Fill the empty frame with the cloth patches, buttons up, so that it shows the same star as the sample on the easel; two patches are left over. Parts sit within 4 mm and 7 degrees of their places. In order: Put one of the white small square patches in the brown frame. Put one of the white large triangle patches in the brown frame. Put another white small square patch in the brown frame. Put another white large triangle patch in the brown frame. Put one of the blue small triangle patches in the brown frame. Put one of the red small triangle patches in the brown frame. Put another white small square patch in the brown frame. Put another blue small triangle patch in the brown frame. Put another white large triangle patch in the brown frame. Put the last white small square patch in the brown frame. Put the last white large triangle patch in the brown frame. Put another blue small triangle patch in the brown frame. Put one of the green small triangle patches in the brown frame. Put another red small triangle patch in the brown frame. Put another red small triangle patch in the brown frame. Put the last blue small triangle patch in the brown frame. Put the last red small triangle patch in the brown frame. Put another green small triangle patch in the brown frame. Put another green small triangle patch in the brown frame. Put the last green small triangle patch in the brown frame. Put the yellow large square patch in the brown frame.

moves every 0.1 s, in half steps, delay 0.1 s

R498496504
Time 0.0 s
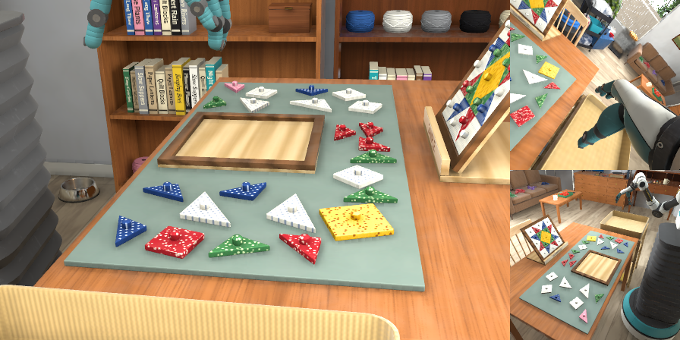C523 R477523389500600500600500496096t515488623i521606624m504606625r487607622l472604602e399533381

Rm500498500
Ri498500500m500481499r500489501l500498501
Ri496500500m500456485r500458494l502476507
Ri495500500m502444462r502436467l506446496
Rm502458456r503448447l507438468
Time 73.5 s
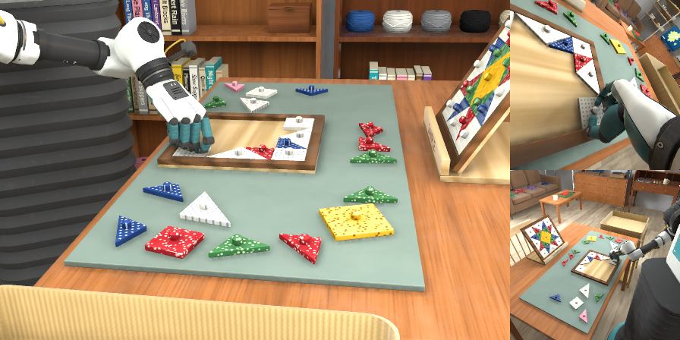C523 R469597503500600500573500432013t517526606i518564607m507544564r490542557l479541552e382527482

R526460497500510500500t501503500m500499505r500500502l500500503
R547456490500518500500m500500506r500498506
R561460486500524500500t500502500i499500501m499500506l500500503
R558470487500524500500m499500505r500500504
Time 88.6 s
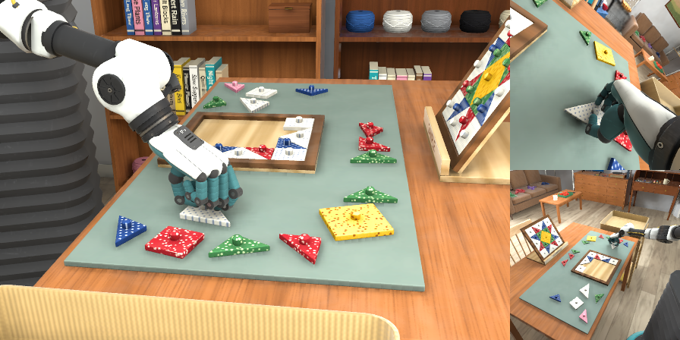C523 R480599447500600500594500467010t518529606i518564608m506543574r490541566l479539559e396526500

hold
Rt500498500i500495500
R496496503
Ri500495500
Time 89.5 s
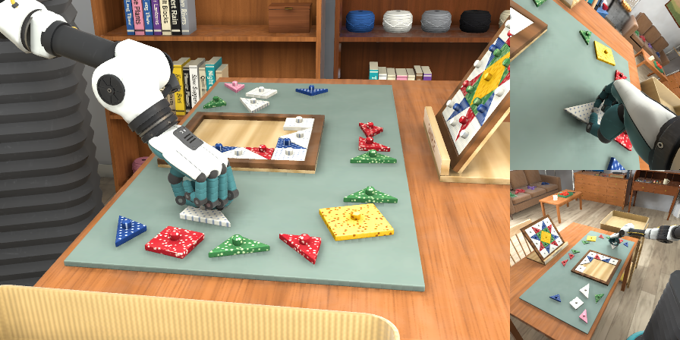C523 R480599447500600500594500466004t518532605i519557607m506544572r490541564l479539558e395526500

R498488504i501496499m500500497r500500497l500500498
R498478504m500500497l500500498
R496468503m500500497r500500497l500500498
R499460506m500500497r500500497l501501498
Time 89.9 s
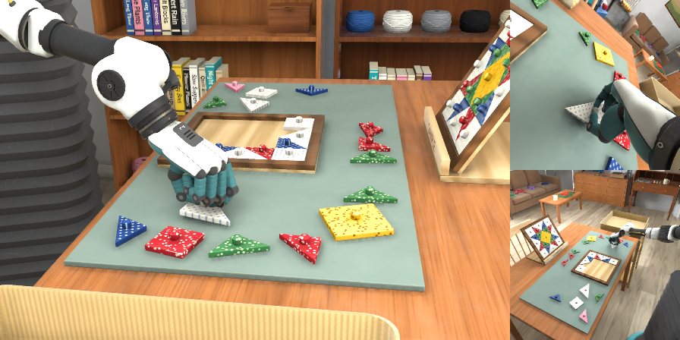C523 R480596447500600500594500466003t518533606i519558608m506544569r490541561l479539555e393525498

R502456523500494500500t500501499m500500497
R506458546500486500500t500499500i500497499r500501499l500501499
R511472572500478500500m500501500r500501500
R515488595501474498500m500500501r500501501l500500501
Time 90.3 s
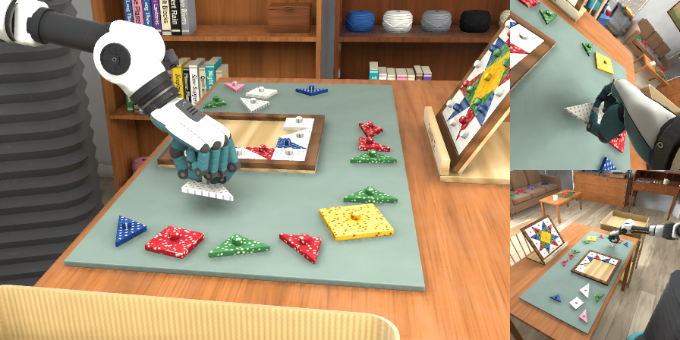C523 R482589455500600499597500475004t518532606i519557608m506544566r490541559l479540553e386523494

R520496615503468499500t500501499m500500502
R524496631502464501500
R525496633500462500500
R525496633500460500500
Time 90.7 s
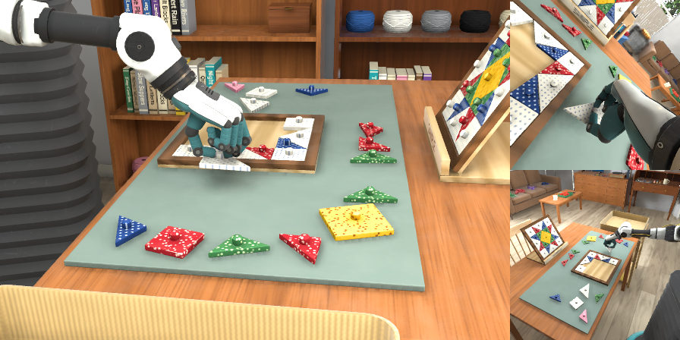C523 R486589480500600500600500499004t518532606i519557608m506544568r490542560l479540554e384528497

R525498633502460501500
R527496634502460501500
R525496633500462500500
R525496633500462500500
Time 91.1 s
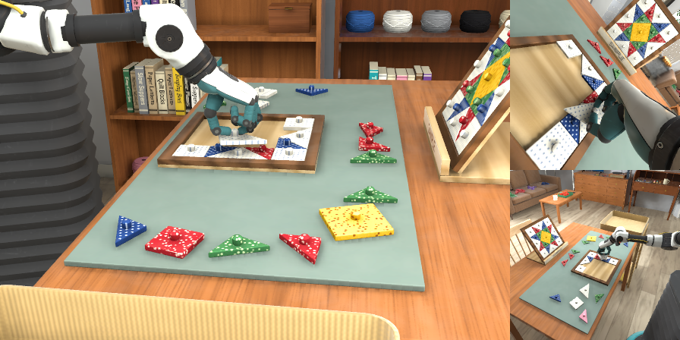C523 R492589507500600500596500527004t518532606i519557608m506544568r490542560l479540554e389537508

R525496633500462500500
R525496629500462500500
R522496621502464501500
R519498608502468501500
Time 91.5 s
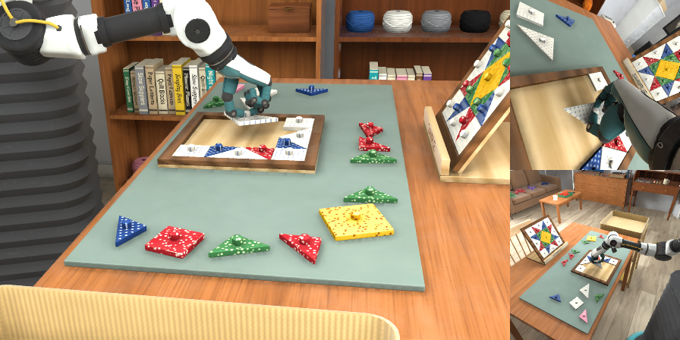C523 R497589534500600500586500552004t518532606i519557608m506544568r490542560l479540554e398545525

R515500581500476500500
R509502558500484500500
R504500533501492498500
hold
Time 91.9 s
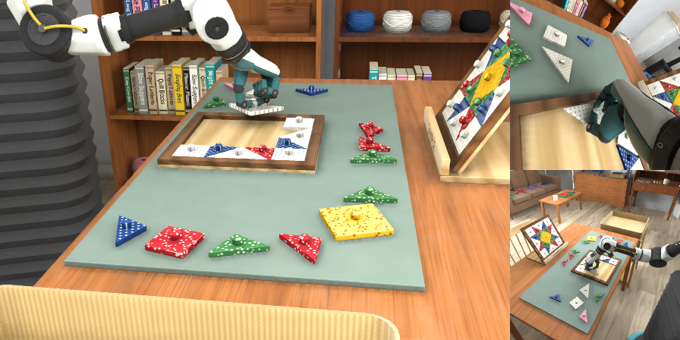C523 R499590546500600500578500562004t518532606i519557608m506544568r490542560l479540554e402547534

hold
hold
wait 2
R498496499
R499496497
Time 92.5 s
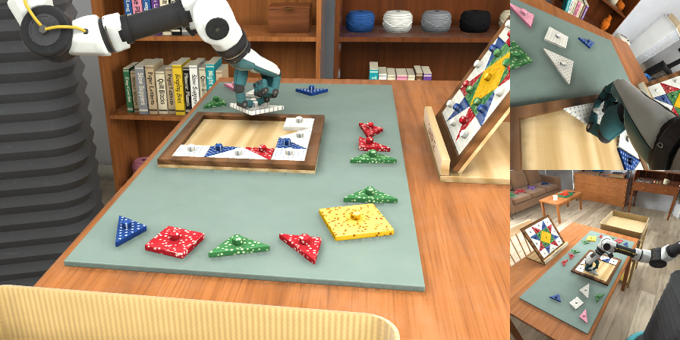C523 R499590547500600500578500562004t518532606i519557608m506544568r490542560l479540554e403547535

hold
R497496501
hold
R497500501
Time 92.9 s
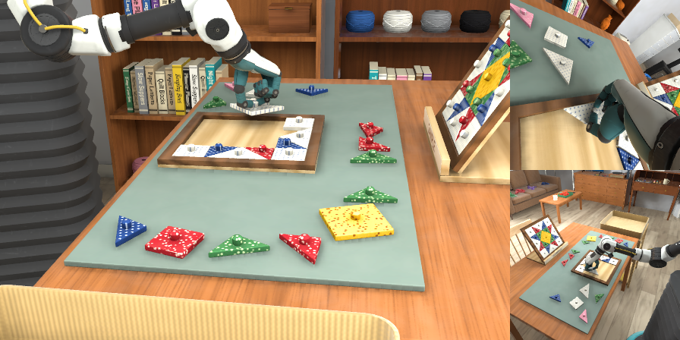C523 R499590546500600500578500562004t518532606i519557608m506544568r490542560l479540554e403547535

R496514503
R496528504
R496528504
R498520504
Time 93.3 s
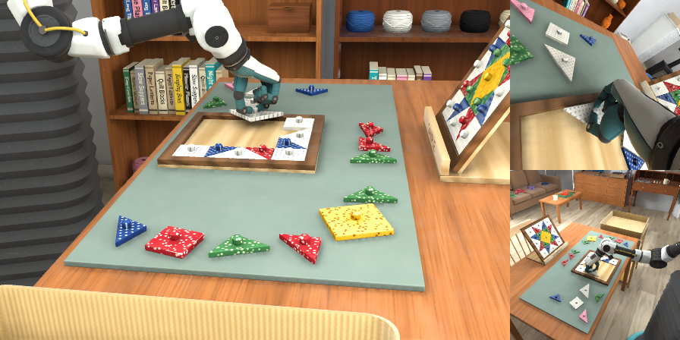C523 R499595547500600500578500562004t518532606i519557608m506544568r490542560l479540554e402547536

R499510502
R501504503
hold
R502498505
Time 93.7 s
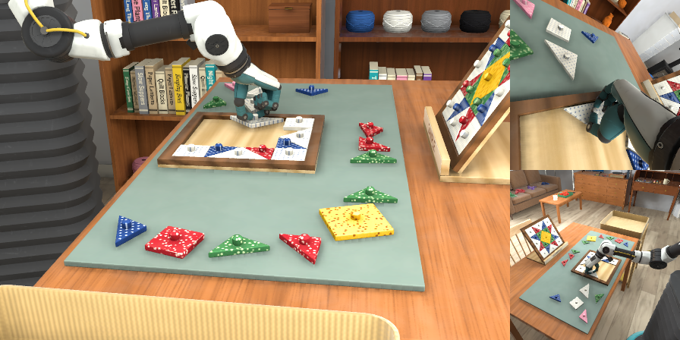C523 R499597547500600500578499562004t518532606i519557608m506544568r490542560l479540554e403547537

R502498505
R502498505
R498498504
hold
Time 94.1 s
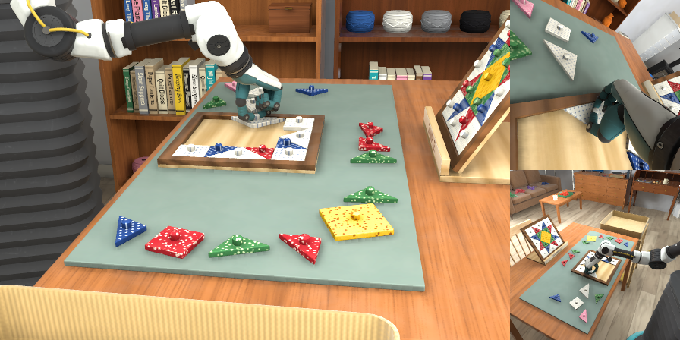C523 R500597548501600500578500562004t518532606i519557608m506544568r490542560l479540554e403547538

hold
hold
Rt500501500i500499499
Rt501500500i500499500
Rt500497500i500502500
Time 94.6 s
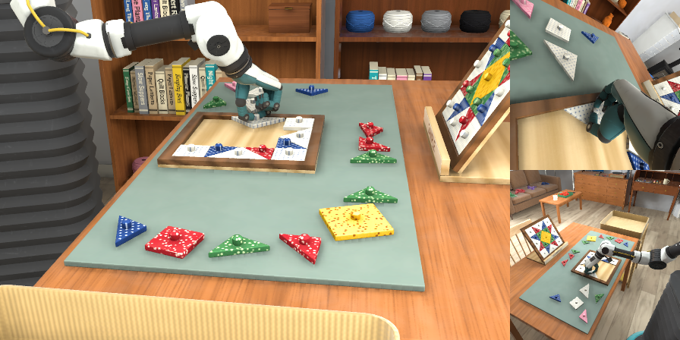C523 R500597548500600500578500562004t518532606i518557608m506544568r490542560l479540554e403547538

Rt500495500i500504500
Rt499494501i499505500
Rt500498500
Rt500502500
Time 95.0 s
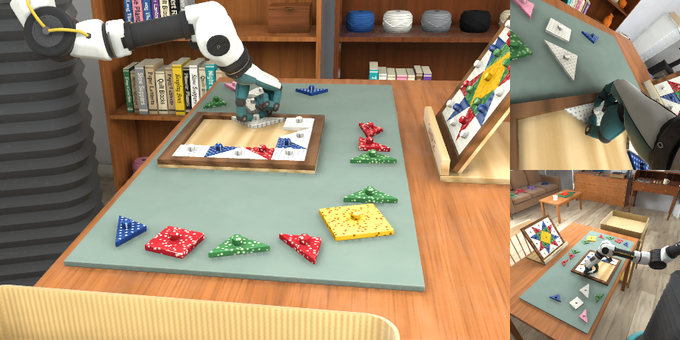C523 R500598548500600500578500562011t518526607i518561608m506544568r490542560l479540554e403548538

Ri500501500
R499490502i500501500
R499478502
R499464511499496502500i500503500m500500502r500500502l500500502
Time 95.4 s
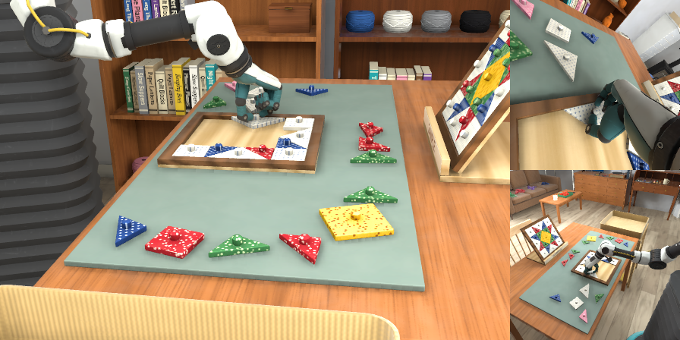C523 R500596548501600500578499562009t518529607i518563608m506544568r490542560l479540554e403547537

R498454530499492502500m500500504r500498503
R501460561500484500500m500500505r500499504
R503478587500478500500m500500504r500499503l500500502
R503492609500472500500
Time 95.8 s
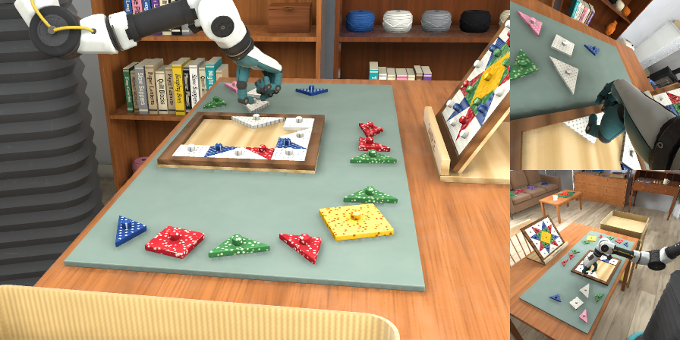C523 R500589559500600500571500570011t518529607i518566608m506544573r490540564l478540557e406548544

R504496625500468500500r500500502l500500502
R504496634500464500500m500500501
R505496637500464500500
R504496630500466500500l500499501
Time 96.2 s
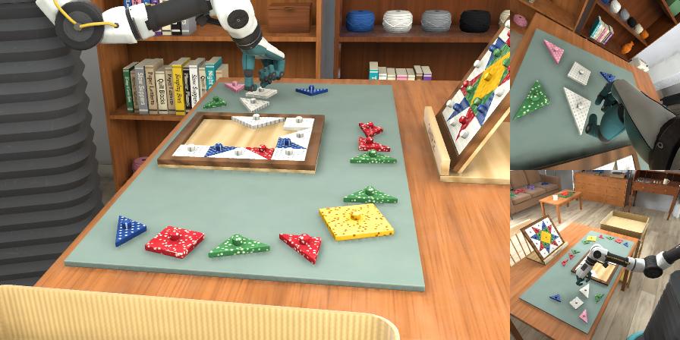C523 R502590585500600500552500585011t518529607i518566608m506544574r490540566l478540558e412545563

R504496616500470500500
R501498597500474500500l501499501
R501504574501480498500
R499506547501488498500
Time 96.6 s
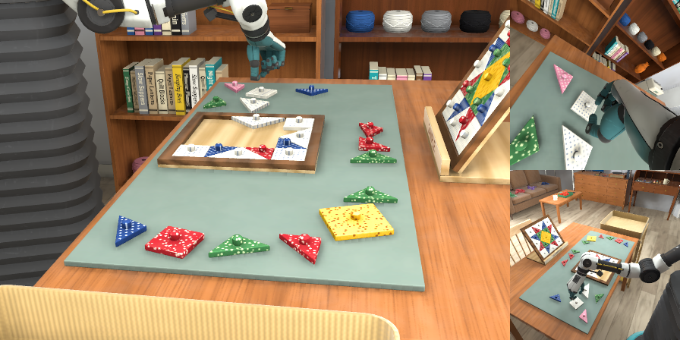C523 R502590606500600500535500594011t518529607i518566608m506544574r490540566l479539560e418539576

hold
hold
hold
hold
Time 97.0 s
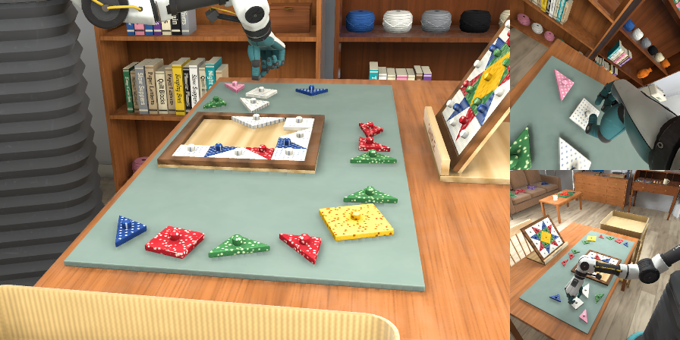C523 R502591608500600500533500594011t518529607i518566608m506544574r490540566l479539560e419538578

R499520502
R501542503
R500544500
R500526500
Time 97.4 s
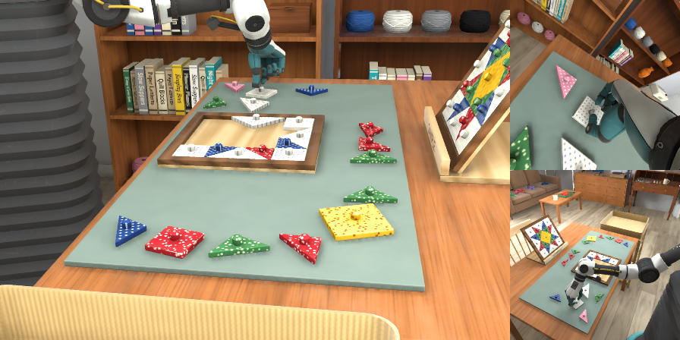C523 R503598608500600500533500594011t518529607i518566608m506544574r490540566l479539560e420537577

hold
R497500501
hold
hold
Rt500505500i500495500
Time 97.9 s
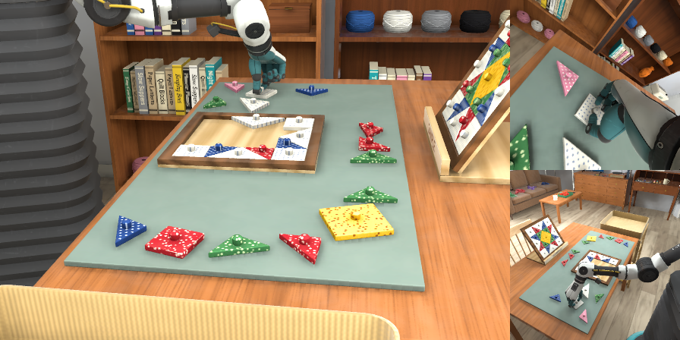C523 R503599608500600500533500594011t518529607i518565608m506544574r490540566l479539560e420537577

hold
Ri500495500
Rt500497500i501495501
hold
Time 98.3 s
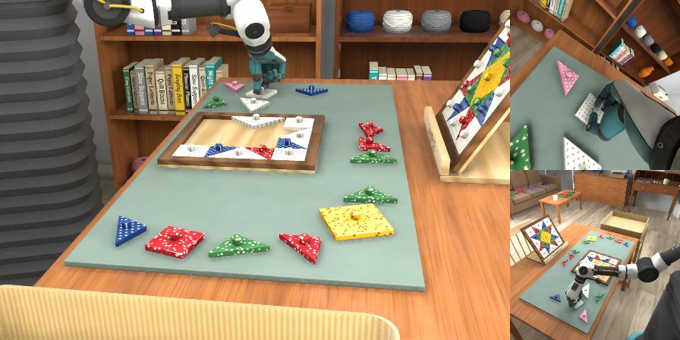C523 R503599608500600500533500594005t518532607i518560608m506544574r490540566l479539560e420537577

Ri501495500
Rt500501499i500499499
Rt500504498i500498498m500500497r500500498l500500498
Rr500500497
Rt500504499i500497499m500500497l501500497
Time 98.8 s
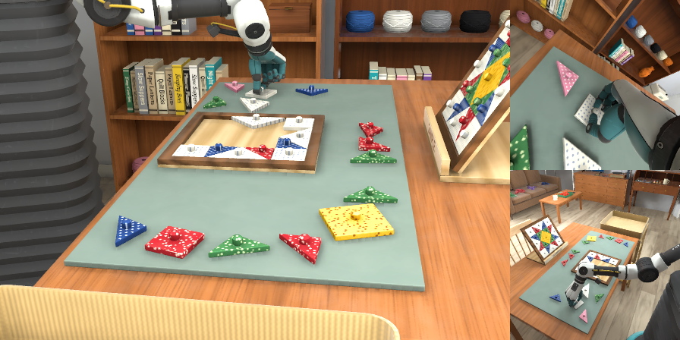C523 R503599608500600500533500594005t518531606i519557607m506544574r490540566l479539559e420537577

R499492502m500500497r500500497
R499486502m500500497r500500497l501500497
R499474502i501496498m500500497
R497464501m500500497r500500497l500500498
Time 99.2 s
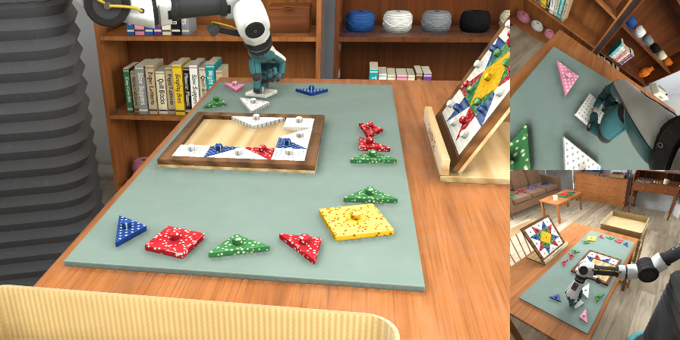C523 R503598608500600500533500594003t518533606i518558608m507544569r491540561l479539555e420537577

R495460493498498499500
R487460478500496500500m500500497r499501498l500501498
R479468453500492500500
R470482431500490500500
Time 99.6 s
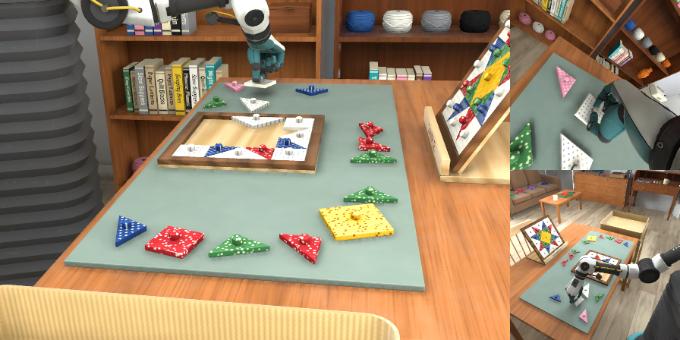C523 R501590605500600500532500595003t518533606i519558608m507544566r490540559l479540553e417540574

R461494413499486502500m500501499r500501499l500501499
R456496400499484502500
R454496392500482500500
R452498391500482500500
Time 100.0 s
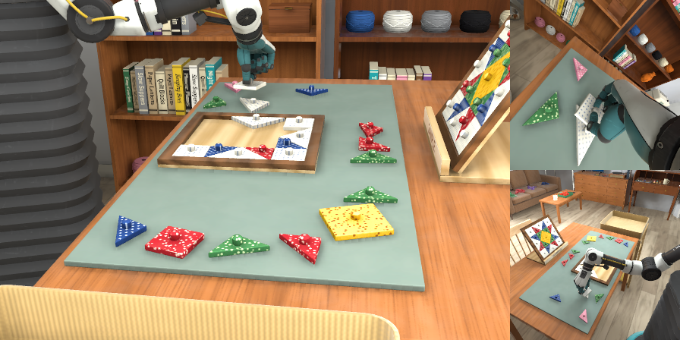C523 R494589586501600500522500598003t518533606i519558608m507545564r490541558l479541552e412546559

R453498393501482503500
R452496391501482503500
R456496397500484500500
R458498405500486500500
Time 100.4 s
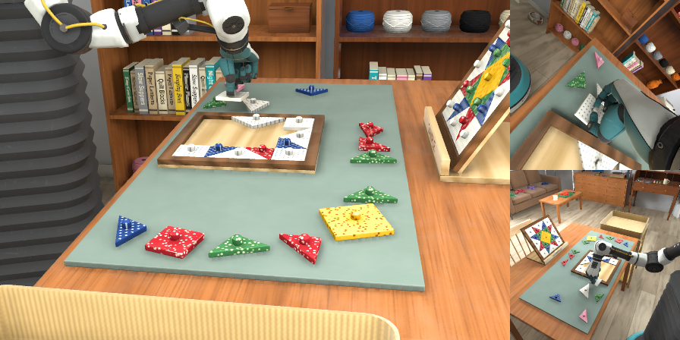C523 R484589563500600500509500600003t518533606i519558608m507545564r490541558l479541552e406546539

R467498423500488500500
R473500442499490502500
R484502465
R491500487
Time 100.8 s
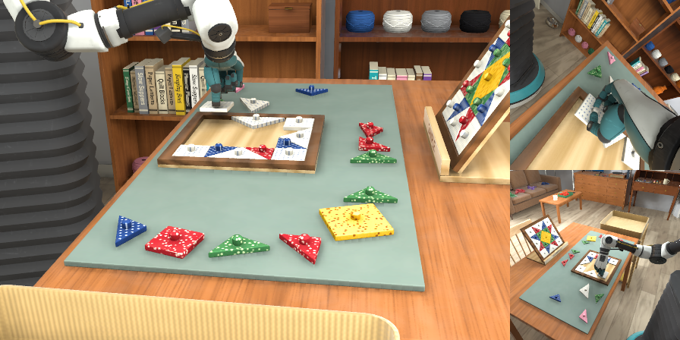C523 R479590549500600500502500600003t518533606i519558608m507545564r490541558l479541552e403544529

hold
hold
hold
R500514500500496500500
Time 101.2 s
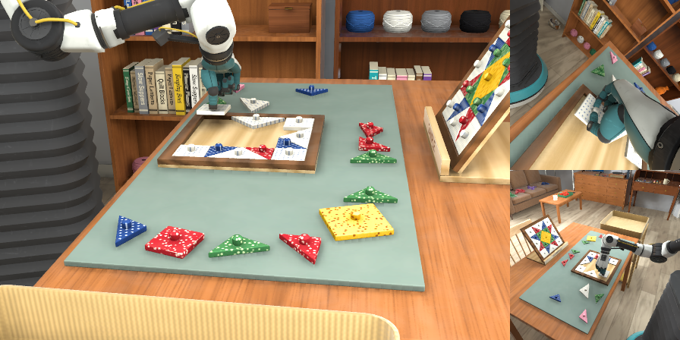C523 R478590547500600500501500600003t518533606i519558608m507545564r490541558l479541552e402544527

R500530500
R499530502
R499522502
R498512504
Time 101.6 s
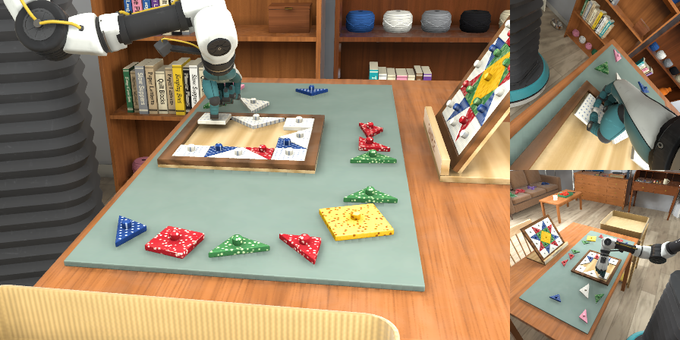C523 R478596547500600500499500600003t518533606i519558608m507545564r490541558l479541552e403544530

R496504504
R494500508
R495498511501498498500
R495498513
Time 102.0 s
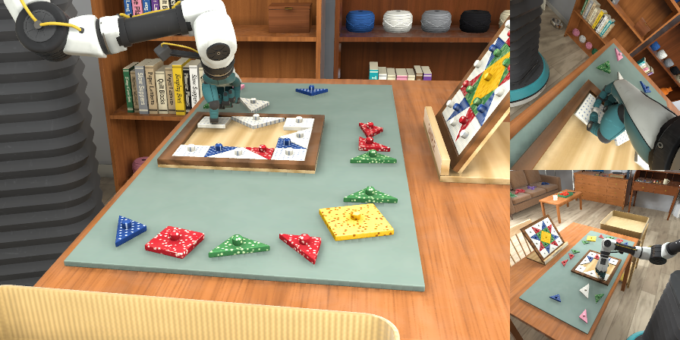C523 R477597548500600500499500600003t518533606i519558608m507545564r490541558l479541552e402545530

R496498512500500500500
hold
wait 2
Rt500501500i500498499
Rt500499500i500499500
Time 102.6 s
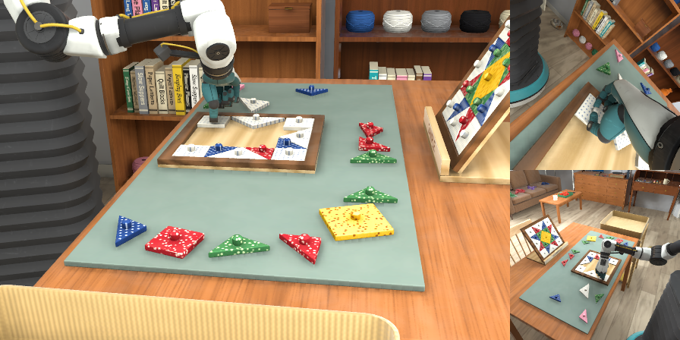C523 R477598549500600500499500600003t518533606i519558608m507545564r490541558l479541552e402545531

Rt500498500i500502500
Rt500496500i500504500
Rt500495500i500505500
hold
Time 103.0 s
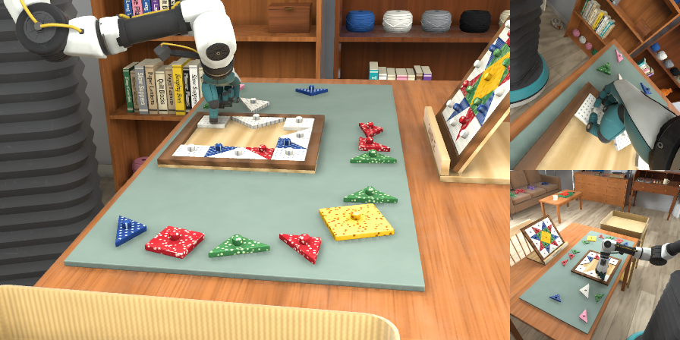C523 R477598549500600500499500600006t518531607i519560608m507545564r490541558l479541552e402545531

Rt500499500i499503500m500499504r500499504l500499503
Rt500501500i499502500m500499505
R497490501r500500502
R497478501r500500501
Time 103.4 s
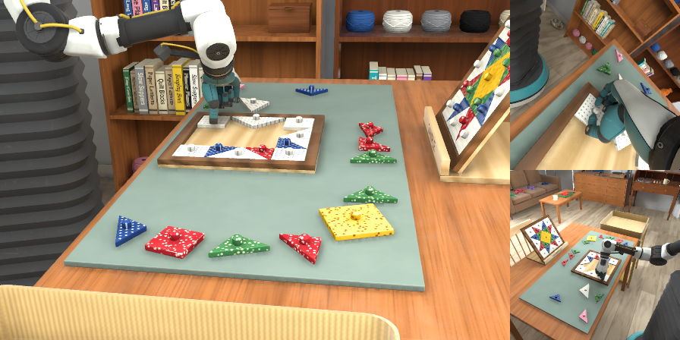C523 R477598549500600500499500600011t518528607i518564608m507544568r490540561l478540555e402545531

R504464513500506500500m500500502r500500502l500500502
R519454534500516500500m500500503
R536460563500530500500m500500504r500500502
R553478590500546500500r500500502l500500502
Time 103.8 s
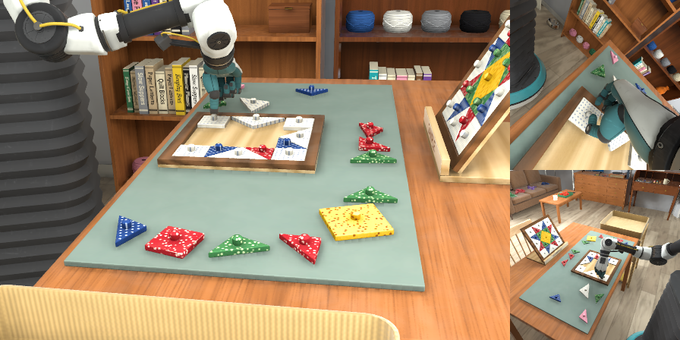C523 R480591554500600500507500600011t518529607i518565608m507544571r490540563l478540557e403546534

R563492606500554500500m500500502r500500502
R566498609498556499500r500500502
R560500599499552497500r500500502l501500501
R544504578499540497500m500500501
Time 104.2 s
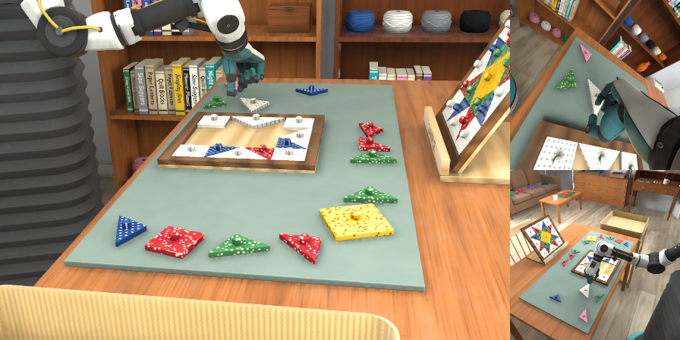C523 R493589575499600500543500590011t518529607i518565608m507544573r490540565l478540558e407548555

R526506547499526497500l501499501
R512504521
hold
hold
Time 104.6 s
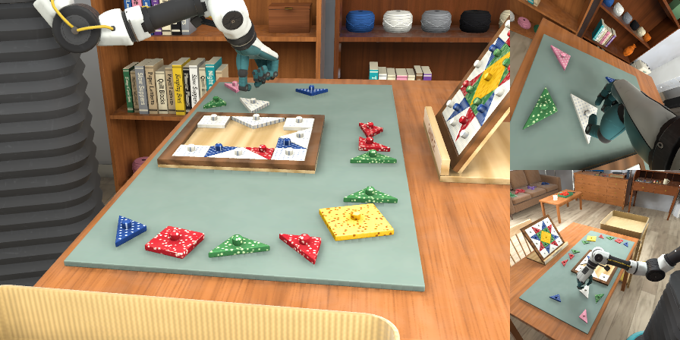C523 R498591583500600500557500582011t518529607i518565608m507543574r490540566l479539560e408548561

hold
R496520503
R496540500
R496542500
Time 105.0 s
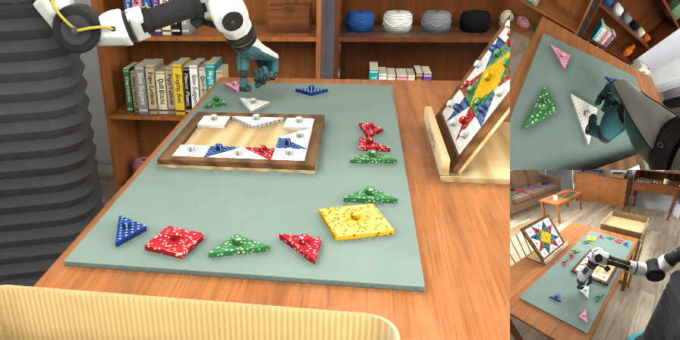C523 R498592583501600500556500583011t518529607i518565608m507543574r490540566l479539560e408548561

R498524499
R497510501
hold
hold
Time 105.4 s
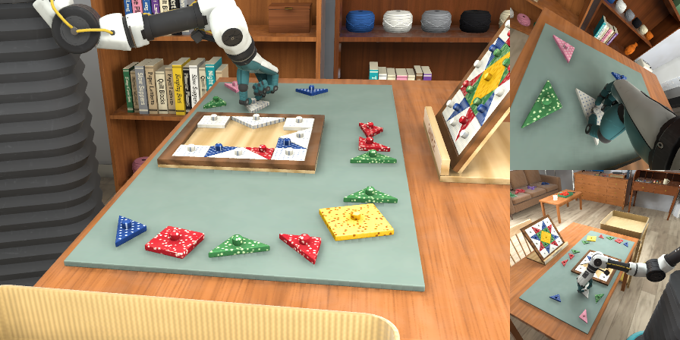C523 R498599583500600500556500583011t518529607i518565608m507543574r490540566l479539560e407549561

hold
Rt500505500i501495500
hold
hold
Ri500495500
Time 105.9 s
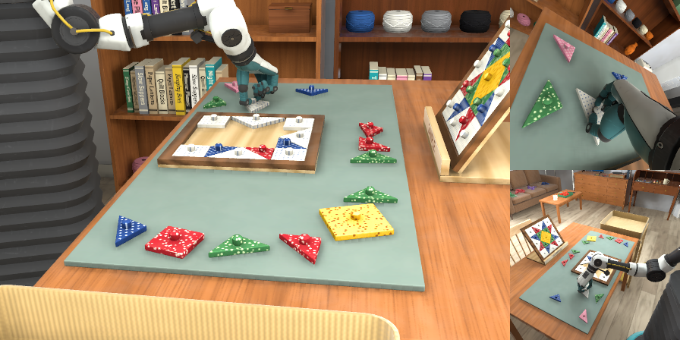C523 R498599583500600500556500583005t518533607i518561608m507543574r490540566l479539560e407549561

Ri500495500
Rt500498499i500499499
Rt500501498i500498498m500500498r500500498l500500498
Rt500502498m500500497r500500497l500500497
